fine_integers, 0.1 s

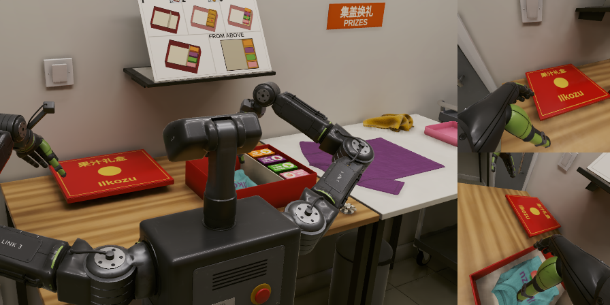R 466 -257 148, -11 12 -99, 81 59 -2, 96, tips 15 -9 124, 21 103 125, 4 104 125, -13 103 122, -28 100 104. L 571 199 154, -1 -55 -83, -100 -1 2, 92, tips 15 7 124, 21 -100 125, 4 -101 125, -12 -101 121, -28 -99 105. Base. Camera -776 443 731, 80 -46 -37, -48 -87 4
46561,-25659,14781,-13612,-26614,-834,9600,1544,-856,12418,2105,10292,12516,398,10387,12515,-1271,10309,12198,-2791,10035,10447,57112,19931,15427,18997,-18674,5518,9241,1540,668,12446,2099,-10000,12515,389,-10145,12508,-1196,-10059,12120,-2796,-9933,10481,0,0,0

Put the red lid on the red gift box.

48887,-24341,14980,-14667,-25603,-1408,9217,1544,-464,12478,2099,10083,12552,395,10096,12512,-1271,10171,12198,-2828,10130,10386,57792,20000,15047,19163,-18668,5410,8522,1535,234,12483,2098,-9637,12522,389,-9793,12508,-1297,-9818,12121,-2800,-9863,10571,-17,-7,2
